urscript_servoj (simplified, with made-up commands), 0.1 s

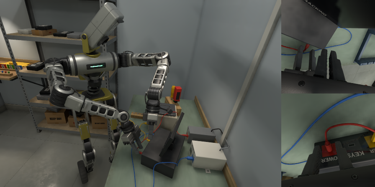R joints 85 4 -114 74 -114 44 -127, 536 74 53, 41 27 -87, -55 84 0, 30. L joints 104 29 -119 83 -81 46 105, 580 108 166, 34 -24 -91, 73 -54 41, 6. Torso joints 418. Base. Camera 1020 -239 697, -75 47 -47, 51 86 5
right: servoj([1.4762, 0.0659, -1.9903, 1.2900, -1.9966, 0.7632, -2.2105])
right: rq_move(184)
left: servoj([1.8211, 0.4980, -2.0822, 1.4444, -1.4080, 0.8074, 1.8380])
left: rq_move(241)
set_torso([0.418])
set_base([0.000, 0.000, 0.0000])

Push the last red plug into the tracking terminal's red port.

right: servoj([1.5731, 0.1784, -1.9723, 1.4789, -1.9859, 0.8175, -2.1716])
left: servoj([1.9440, 0.5765, -2.1083, 1.5846, -1.3700, 0.8676, 1.8566])
left: rq_move(229)
set_base([0.000, 0.000, -0.0003])
